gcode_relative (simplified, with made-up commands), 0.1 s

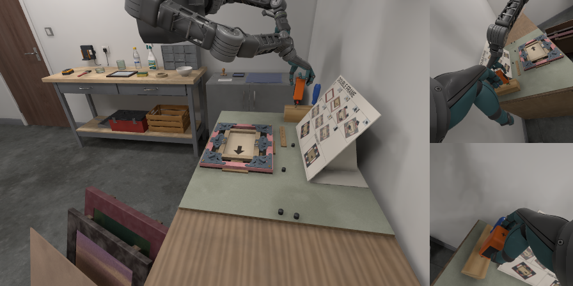R 535 218 1056, 2 7 -100, 97 24 4, 58, tips 15 10 125, 24 83 126, 7 84 126, -10 40 66. L 378 399 1195, 1 0 -100, -57 82 -1, 80, tips 14 0 125, 23 -94 126, 6 -94 125, -10 -40 66. Base. Camera 691 -943 1392, -42 75 -52, 88 47 -5

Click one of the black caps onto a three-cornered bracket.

T1 G91 G1 X0.1 Y0.0 Z13.8 A0.0 B0.0 C0.0 S57.8
